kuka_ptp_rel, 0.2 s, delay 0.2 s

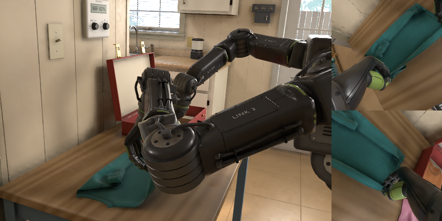R joints 98 33 -121 99 -97 59 -111, 453 -135 40, -46 0 -89, 89 0 -46, 0, tips 16 42 123, 21 56 125, 4 54 124, -12 51 122, -28 53 110. L joints 62 37 -63 108 62 -100 57, 430 135 96, -45 4 -89, -89 7 45, 0, tips 15 -42 122, 21 -56 125, 4 -55 124, -12 -52 121, -28 -54 109. Torso joints 448. Base. Camera 125 838 461, 35 -89 -27, -92 -38 4

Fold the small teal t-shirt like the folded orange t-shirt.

R: PTP_REL {A1 -1.31, A2 -1.63, A3 1.34, A4 -5.60, A5 5.19, A6 2.70, A7 -5.62}
L: PTP_REL {A1 1.46, A2 -2.58, A3 0.22, A4 -7.21, A5 1.22, A6 -1.04, A7 -1.39}
